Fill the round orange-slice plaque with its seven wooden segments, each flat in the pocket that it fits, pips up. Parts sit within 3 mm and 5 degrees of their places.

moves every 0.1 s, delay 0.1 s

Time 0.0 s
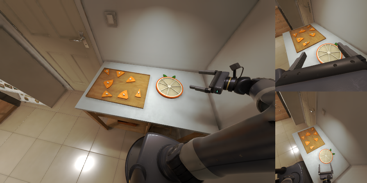C554 R583599342436544562561480577110e565529260

hold
R500497499
R500490499e500491500
R500482500e500482500
R500477500e500478500
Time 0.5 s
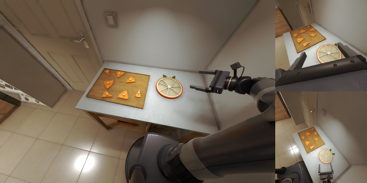C554 R583599342436544562561480577110e565531259

R500475500e499478499
R500476499e499479499
R500481499e501480501
R500490499e503484502
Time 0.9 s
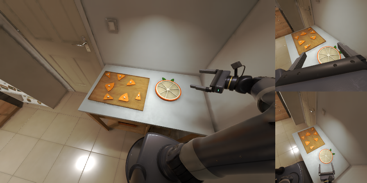C554 R583598342436544562561480577110e564530259

hold
R500500500
hold
hold
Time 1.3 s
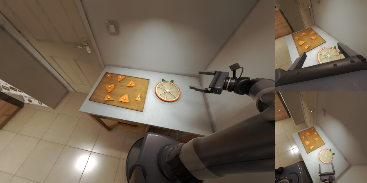C554 R583600342436544562561480577110e565529260

R499500500500500500492
R492502501499500500500
R482505503498499501486
R468510506497499502500
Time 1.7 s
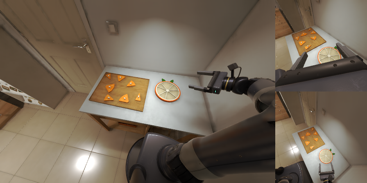C554 R580600343435545562561481577098e565529260

R456515508496498502491
R447517509495497502500
R442519509494495502491
R440520508494494501500
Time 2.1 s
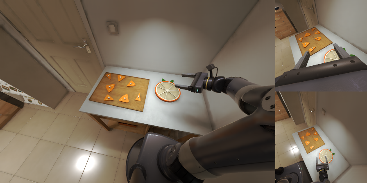C554 R563606346432546557559487580085e560529260

R441520507494494500492
R441520506494494499500
R441521506495493499492
R440521505495493498500
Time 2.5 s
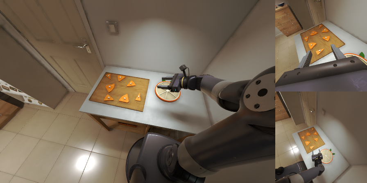C554 R534616350427552545550496587064e556529264

R440521504495493498491
R441522503496493497500
R443522503497493497491
R441523502497494497500
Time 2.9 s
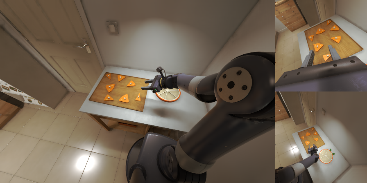C554 R507626352425558533540500592047e550531273

R443524501497495496492
R442524502498495496500
R443525502499496496492
R444527501499497496500
